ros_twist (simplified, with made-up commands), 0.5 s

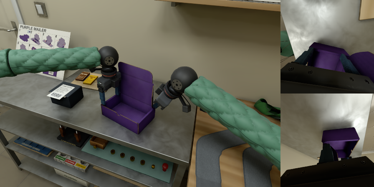R 801 -26 112, 27 44 -86, -96 24 -17, 0. L 813 206 77, 0 1 -100, 97 -25 0, 89. Base. Camera 242 -136 563, 78 26 -57, 35 -94 5

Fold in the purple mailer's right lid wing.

right_twist: {linear: {x: -0.003, y: 0.067, z: 0.017}, angular: {x: -0.04, y: -0.55, z: 0.02}}
right_gripper: {position: 0.000}
left_twist: {linear: {x: -0.001, y: 0.000, z: 0.001}, angular: {x: 0.00, y: 0.00, z: 0.00}}
left_gripper: {position: 0.089}
cmd_vel: {linear: {x: 0.000, y: 0.000}, angular: {z: 0.000}}
